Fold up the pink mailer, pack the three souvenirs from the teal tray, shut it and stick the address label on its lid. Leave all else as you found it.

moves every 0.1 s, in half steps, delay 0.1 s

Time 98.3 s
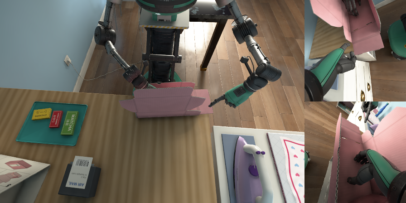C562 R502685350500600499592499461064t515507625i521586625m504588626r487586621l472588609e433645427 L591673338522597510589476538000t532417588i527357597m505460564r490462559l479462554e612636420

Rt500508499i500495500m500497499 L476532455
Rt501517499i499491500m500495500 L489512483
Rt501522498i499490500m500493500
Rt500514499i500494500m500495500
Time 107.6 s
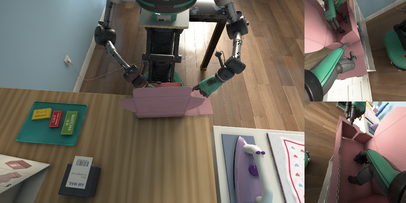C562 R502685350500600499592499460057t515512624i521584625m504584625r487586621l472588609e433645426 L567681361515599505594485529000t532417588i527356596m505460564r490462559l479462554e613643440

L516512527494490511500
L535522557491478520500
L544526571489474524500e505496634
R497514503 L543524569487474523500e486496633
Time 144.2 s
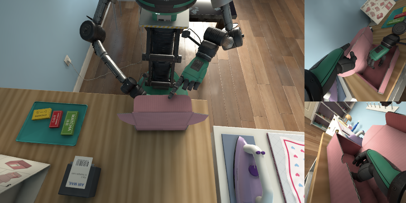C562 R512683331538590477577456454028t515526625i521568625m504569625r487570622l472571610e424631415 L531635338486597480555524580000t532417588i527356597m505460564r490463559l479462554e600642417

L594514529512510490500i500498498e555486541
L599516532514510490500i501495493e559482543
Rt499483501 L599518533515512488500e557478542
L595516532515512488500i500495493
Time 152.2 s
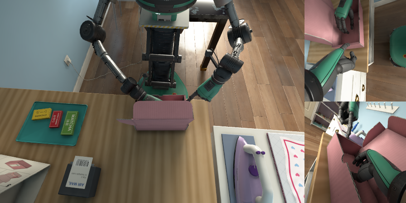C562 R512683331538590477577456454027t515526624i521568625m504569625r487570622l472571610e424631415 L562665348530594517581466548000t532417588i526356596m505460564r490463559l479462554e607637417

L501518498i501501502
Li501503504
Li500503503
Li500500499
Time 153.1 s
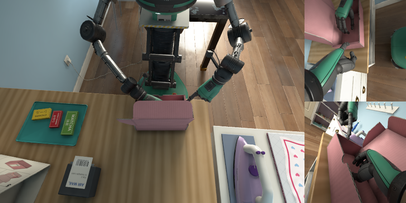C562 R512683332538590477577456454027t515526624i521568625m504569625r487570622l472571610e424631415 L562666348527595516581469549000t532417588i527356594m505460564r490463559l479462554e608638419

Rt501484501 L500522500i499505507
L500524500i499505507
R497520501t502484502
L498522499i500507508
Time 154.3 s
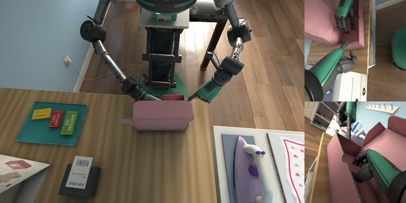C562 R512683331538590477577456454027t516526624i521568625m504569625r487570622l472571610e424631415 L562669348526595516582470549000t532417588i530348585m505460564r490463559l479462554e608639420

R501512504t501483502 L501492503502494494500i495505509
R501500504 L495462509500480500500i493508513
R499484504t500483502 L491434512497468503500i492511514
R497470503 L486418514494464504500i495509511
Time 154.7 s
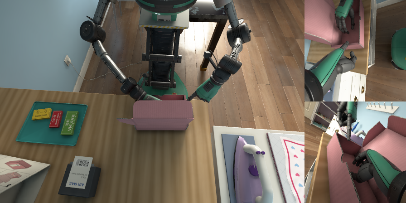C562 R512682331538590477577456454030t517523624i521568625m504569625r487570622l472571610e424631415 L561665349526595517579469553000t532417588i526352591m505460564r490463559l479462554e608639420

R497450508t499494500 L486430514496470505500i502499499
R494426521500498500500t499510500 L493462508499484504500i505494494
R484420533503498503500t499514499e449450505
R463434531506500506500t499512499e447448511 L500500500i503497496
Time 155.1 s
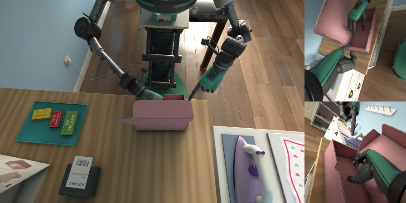C562 R511670335537590478578457454038t516516626i521568625m504569625r487570622l472571610e415622415 L558652351518597519567474569000t532417588i525357598m505460564r490463559l479462554e608638419

R438452524510500512500
R419472520513502517500
R405482515513502522500t500501500
R402488513515502523500 Li500498497
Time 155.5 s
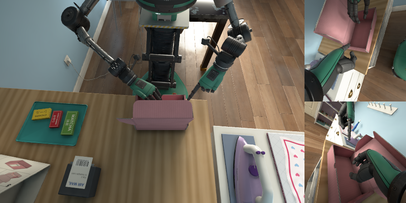C562 R499661339529594483581466451029t515524625i521568625m504569625r487570622l472571610e407615418 L558652351518596519567474569000t532417588i527357597m505460564r490463559l479462554e608638419

R402488513515502523500
R402488513515502523500
R402486512515502523500 Li500497496
R402488513515504523500e476464519
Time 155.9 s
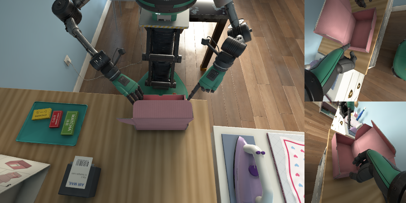C562 R477659343513599493584485447029t515524625i521568625m504569625r487570622l472571610e400608424 L558652351518596519567474569000t532417588i527357598m505460564r490463559l479462554e608638419

R417490511512504519500
R455496507507502511500
hold
R500500500
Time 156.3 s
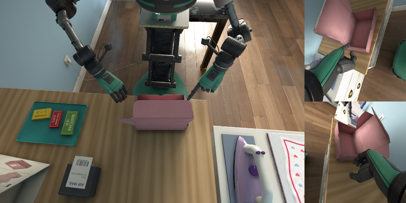C562 R460657345500600501583500445029t515524625i521568625m504569625r487570622l472571610e396603428 L558652351518596519567474569000t532417588i527356596m505460564r490463559l479462554e608638419

hold
Li500499498
hold
L499498502
L499498504
Li501497496
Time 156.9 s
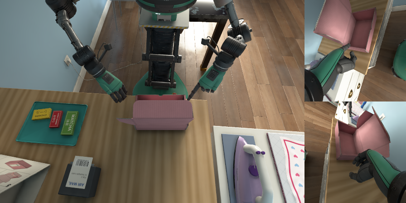C562 R460657345500600501583500445029t515524625i521568625m504569625r487570622l472571610e396603428 L558652351518596519567474569000t532417588i526357598m506460564r490463559l479462554e608638419

hold
hold
Rt512511500i500513500m500490500r500489500l500488500 Li500498497
Rt516529492i500519501m500483492r501483494l501484497
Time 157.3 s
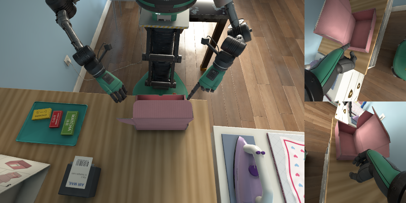C562 R460657345500600501583500445027t518526625i521571626m504567626r487567622l472569610e396603428 L558652352518596519567474569000t532417588i527356597m505460564r490463559l479462554e608638420

Rt514539481i500519500m501483492r501483493l503484497
Rt506539475i501519499m501484491r502484492l505486495
Rt501532470i502519497m501486489r502485490l505487494
Rt500520479i502519496m500486489r502486490l505487493
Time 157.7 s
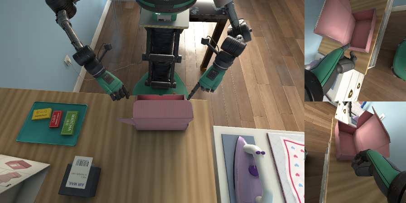C562 R460657345500600501583500445000t531568605i522594626m505547616r489547614l476550605e396603427 L558652352518596519567474569000t532417588i527357598m505460564r490463559l479462554e608638420

Ri502518494m500488488r502487489l505488492
Ri502518493m500489487r502488488l505489491
Rt500501500i502516492m500490487r501489487l505490490
Rt499500499i501512492m500494488r501491487l505493491
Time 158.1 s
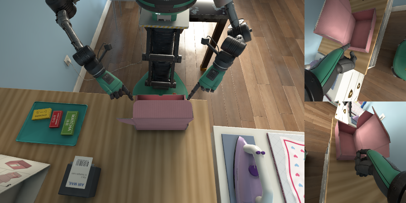C562 R460657345500600501583500445000t532584588i524619618m505530599r491530599l481533595e396603427 L558652352518596519567474569000t532417588i527357598m505460564r490463559l479462554e608638420

Rt500499499i501507495m500497491r501495489l506497493
Ri501507495m500500494r500497491l504498494
R498500495i501507495m500501494r500499493l504499495 L492500497501500498500
R476504472497502497500i500507494m500501494r500500494l504500495 L457498491504504495500
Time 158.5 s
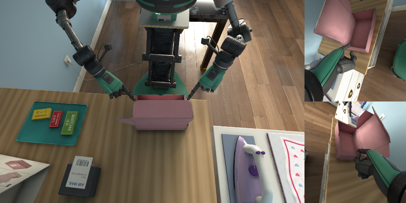C562 R460657345500600501583500445000t532583587i526630611m505526587r492523584l482528586e396603427 L558652351519596519567473569000t532417588i527357598m505460564r490463559l479462554e607638419

R454510450494504494500t499500500i500506494m500502494r500501494l503500495 L415496482507508492500
R441514438493506491500i500506494m500502495r499501495l503500495 L396496477510510489500e437478422
R440516438493508489500i501506494m500502495r499501495l502500495 L392496476510510489500e432472424
R444514437493508491500i501506494m500502495r499502495l502500495 L396496475509508488500
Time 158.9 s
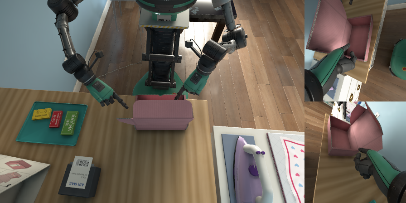C562 R451660334505600497581494442000t531583587i525633608m505529580r492524578l482527581e398604426 L541651348526593524569464563000t532417588i527357598m505460564r490463559l479462554e598636408

R446512438491508490500i501506494m500502495r499502495l502500495 L399498479508508490500
R444510437491508490500i501506493m500503495r499502495l502500495 L414514484507508492500
R446512442492508493500i501506494m500503496r499503496l502501495 L435536487505506493500
R468508465495504496500i501506494m500503496r500503496l502501495 L462566493
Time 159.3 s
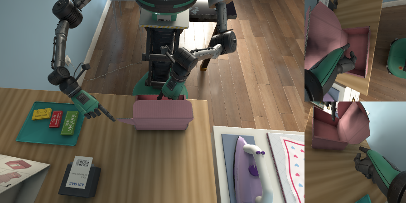C562 R439662320512599491577485438000t531583587i526637604m505532573r492526571l482527575e403608420 L521653344535589528569455557000t532417588i527357598m505460564r490463559l479462554e581630396

R490502488i500506494m500503496r500503496l502501495 L488588498
Ri500505494m500503496r499503496l502501495 L501594503499500502500
Ri500503496m500503496r499503496l501501495 L503584503
Ri500500499m500504496r499503496l501502495 L501564503
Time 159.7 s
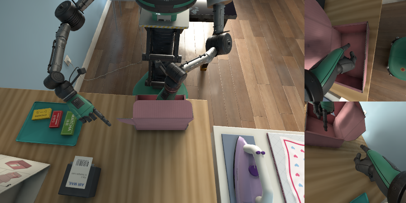C562 R436663317513599489576483438000t531583587i527644596m505536568r491530565l482528569e405609417 L518671343536589529569454556000t532417588i527357597m505460564r490463559l479462554e577634398

Ri500499501m500504497r499504497l501502496 L499544502
Rr499504497l501502496 L500522500
Rm500501499r499504497l500502496
Rl500502496 Li501495493
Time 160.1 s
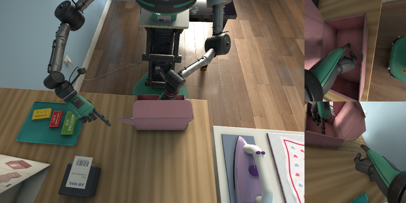C562 R436663317513599489576483438000t531583587i527644597m505540564r491535560l481531564e405609417 L518679343536589528569455556000t532417588i527357597m505460564r490463559l479462554e577637401

Rl500502496
Rl500502496 Li501495493
Rl500503497 L500504500i500499498
Rl500503497 L500508500i500501501
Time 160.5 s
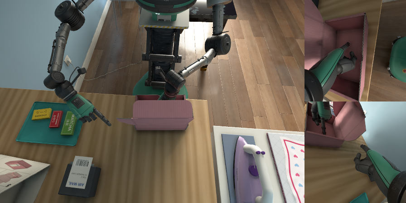C562 R436663317513599489576483438000t531583587i527644597m505540564r490537559l480534558e405609417 L518679343535589528569455556000t532417588i527353592m505460564r490463559l479462554e577637401

Rl500503497 L500510500
Rl499503497 L502510501i500498497
L503510503i500495493
Li500495493
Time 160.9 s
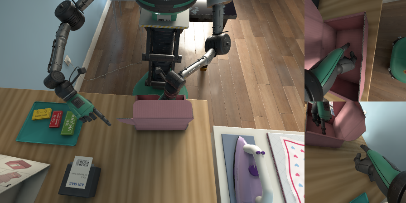C562 R436663317513599489576483438000t531583587i527644597m505540564r490537559l479537555e405609417 L518680343534590527570456556000t532417588i527354594m505460564r490463559l479462554e577637401

L500506500i500495493
hold
Li501500500
Li501502503
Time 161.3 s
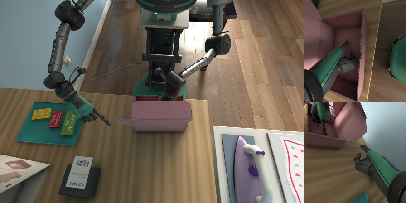C562 R436663317513599489576483438000t531583587i527644597m505540564r490537559l479538554e405609417 L518681343535590528570456556000t532417588i527349587m505460564r490463559l479462554e577637401

R505500498 L500502500i501504506
R528512476 L500506500i500508511
R551522459 Li500512515
R562522469e533504467 L504510501i500513515
R558514493 Li500513515
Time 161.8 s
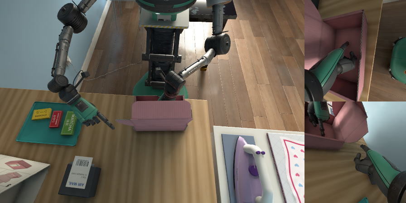C562 R442665313513599489576483438000t531583587i527644597m505540564r490537559l479538554e410611413 L517681342534590527570457557000t532417588i527352591m505460564r490463559l479462554e577637401

R540504519500506500500 L504512506i499513514
R521500535500514500500 Li498514514
R512498545500518500500 Li497514514
R513498545498518499500 Li497514514
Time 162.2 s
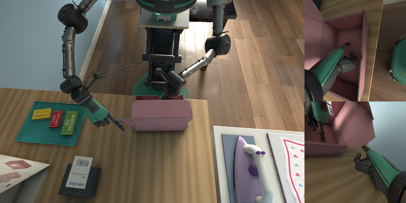C562 R450667315512599489573483434000t531583587i526644597m505540564r490537559l479538554e408611415 L517681342532591526571458557000t532417588i527355595m505460564r490463559l479462554e577638402

R514500543500520500500
R517502542500520500500i502501498 Li499513512
R519500541500522500500i503502496 Li499512511
R521500542500522500500i504502496 L509514505i500510510
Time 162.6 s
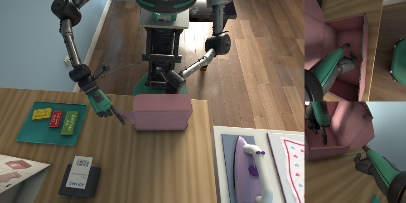C562 R453667326510599486561483422000t531583587i526644596m505540564r490537559l479538554e398607426 L517681342532591525571459557000t532417588i526358598m505460564r490463559l479462554e578638402

R524496539500524500500i505501498 Li500508508
R529494536500524500500i505500501 Li500506507
R533492533500524500500i504498504 L509512505i500505505
R534490529500522500500i501496506 L507512505i500504504
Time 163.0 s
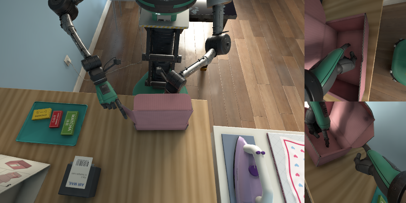C562 R458667334508599485548483414000t531583587i529645594m505540564r490537559l479538554e396606430 L517681342532591526571459557000t532417588i527357598m505460564r490463559l479462554e578638402

R533484520500518500500i498495506 Li500502502
R532480512500510500500i496497503e505500493 Li499503502
R530474498500500500500i496504494e505494485
R528472487500494500500i497505493 Li498504504
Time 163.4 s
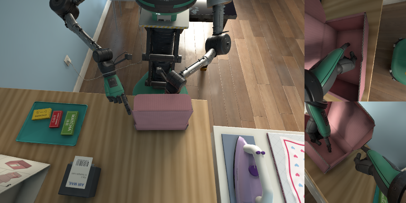C562 R465663339506599484536483408000t531583587i525640601m505540564r490537559l479538554e396607430 L518681342533591526571458557000t532417588i527356595m505460564r490463559l479462554e578638402

R528482476500488500500i501505492 Li498505506
R526490465498482499500i506506492 Li500505507
R525498460500482500500i511506493 Li503505507
R522502457499482502500i514502498 Li506506507
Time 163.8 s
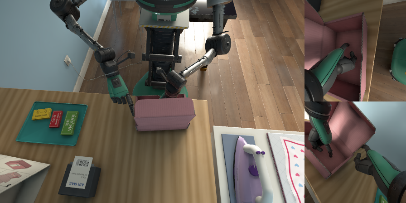C562 R470660334508599485542483411000t531583587i521644595m505540564r490537559l479538554e399607425 L518681342533591526571458557000t532417588i523356596m505460564r490463559l479462554e578638402

R519506458497482501500i514498502 Li510506507
R516510457498484499500i513495505 Li512506506
R513516458500486500500i508493507 Li513506505
R509520458499488502500i498493508 Li514501499
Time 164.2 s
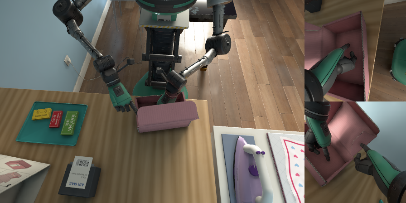C562 R474661324510598485553482417000t531583587i536644596m505540564r490537559l479538554e406609416 L518680342532591526570459558000t532417588i527356597m505460564r490463559l479462554e578638402

R505522462499490502500i487495507 L499514508i513498495
R503524467i486498503 Li508499496
R500514483i486501498 Li500500499
R497502501502502501500i487506492 Li491505506
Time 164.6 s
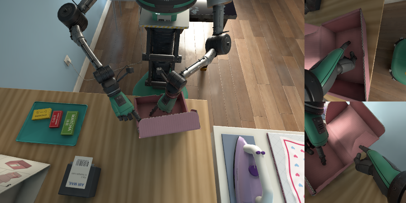C562 R476665317510598485558482421000t531583587i529639602m505540564r490537559l479538554e410610412 L518681342533591527570458558000t532417588i535352590m505460564r490463559l479462554e578638402

R491490524502506501500i488506492 L499508504i485510512
R488480545502510501500i495505493e464480529 Li485508510
R489478555502514501500i506505493e461482537 L504512501i485506507
R488480557502516501500i515505494 Li489505506
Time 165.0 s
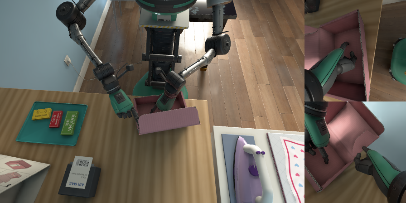C562 R475663322510598485556482419000t531583587i516644596m505540564r490537559l479538554e406609416 L517681343533591526571458557000t532417588i525353592m505460564r490463559l479462554e577638402

R483488558502518501500i515505494 Li496505507
R475494553502520501500i515504493 Li504505507
R462500541502522501500i513503493 Li511509511
R453502525500520500500i500499501 Li512514515
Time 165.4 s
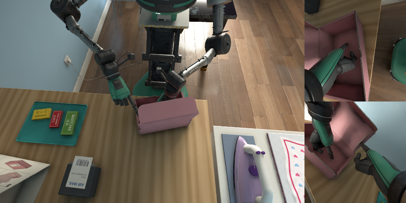C562 R470660336507598484543483411000t531583587i535649589m505540564r490537559l479538554e397607427 L518681342533591526572459556000t532417588i522353592m505460564r490463559l479462554e578638402

R466502511500512500500i492497506 Li512515515
Ri490497506 Li511515514
Ri494499502
Ri497499501 Li504513512
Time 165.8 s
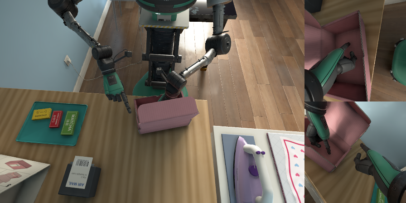C562 R464660338506598484536482408000t531583587i529646594m505540564r490537559l479538554e395606431 L518681341532591526570459558000t532417588i532356596m505460564r490463559l479462554e578638402

Ri499499501 Li498512512
Ri499498502 L503514510i493512511
R497500501 L505512510i489511511
R484498514i500499501 L505502508i488511510
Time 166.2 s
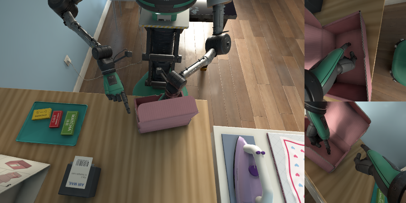C562 R464660338506598484536483408000t531583587i527644596m505540564r490537559l479538554e395606431 L517681342531591526571460558000t532417588i528357597m505460564r490463559l479462554e578638402

R468496531 L509488505i489510509
R466494535502496501500 L508474503i493508508
R480494525506488502500 L504460501i502500501
R501496509507478505500 L497434503504492495500i508493494
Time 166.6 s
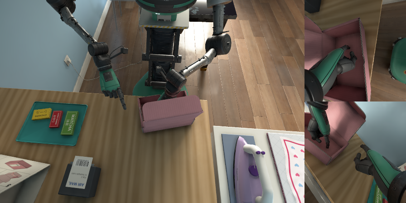C562 R458659344506599485538484409000t531583587i527643597m505540564r490537559l479538554e391602437 L518677343534590528570456556000t532417588i517365606m505460564r490463559l479462554e578636400

R518498498508472507500 L495412509506484494500i508492492
R526498492510468508500 L500406513506480496500i505495494
R529498489511466506500 L507414515503480497500e505478481
R531496490511466506500 L534442519499488502500e548482492
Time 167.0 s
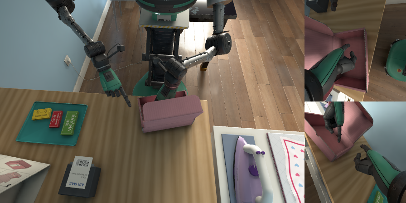C562 R461659344504600491554490417000t531583587i527643597m505540564r490537559l479538554e393602433 L518661345534588533563453561000t532417588i526358598m505460564r490463559l479462554e576633397

R531496490509468505500e522498457 L564478523493496508500i501499499e591490514
R530498477506472506500 L587504529489502513500e612502543
R526498463506478506500 L599516532488506515500e615510565
R517498472505486504500 L602522530488508515500
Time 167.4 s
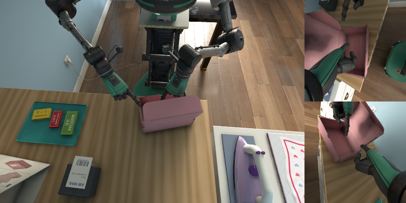C562 R468659340500600499574499433000t531583587i527643597m505540564r490537559l479538554e400603421 L532655351527592529563461567000t532417588i527356597m505460564r490463559l479462554e599632404

R507498488 L600524530488508515500
L599522532486508516500e596494599
L599520532486508516500e589484607
R499500502 L601522532486506514500e582466608
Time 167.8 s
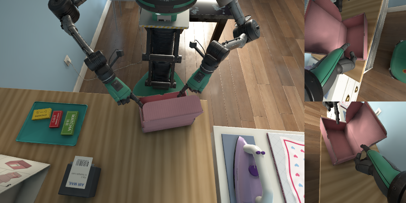C562 R470658337499600500577501436000t531583587i527644597m505540564r490537559l479538554e402603419 L550660356518597519570474566000t532417588i527356597m505460564r490463559l479462554e615632419

L602522530486506514500e576448608
L598522529486508514500e563446603
L592522527488508515500e532472599
L592522529488506515500e505500598
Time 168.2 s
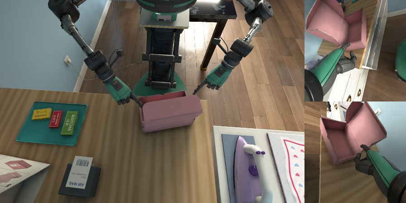C562 R470658337499600500577501436000t531583587i527644597m505540564r490537559l479538554e402603419 L571664362508599507576490564000t532417588i527356597m505460564r490463559l479462554e631622443

L598522529486506514500e489516596
L577518523490504509500
L538510512
hold
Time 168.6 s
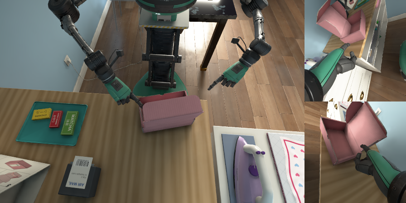C562 R469659337499600500577501436000t531583587i527644597m505540564r490537559l479538554e402603419 L589668367497600497579504561000t532417588i527356597m505460564r490463559l479462554e630624462

hold
hold
B500497501
B501488503
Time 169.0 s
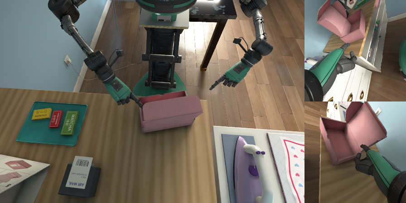C562 R469659337499600500577501436000t531583587i527644597m505540564r490537559l479538554e401603419 L590669367498600498580503561000t532417588i527356597m505460564r490463559l479462554e630624462

B503476506
B504464509
B505455512
B506447514
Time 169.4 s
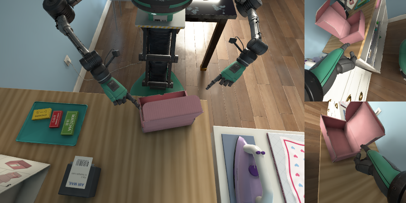C562 R461658336499600500578501437000t531583587i527644597m505540564r490537559l479538554e389603416 L581669368497600498578503562000t532417588i527356597m505460564r490463559l479462554e616624465

B506443516
B506441516
B507442516
B507445515
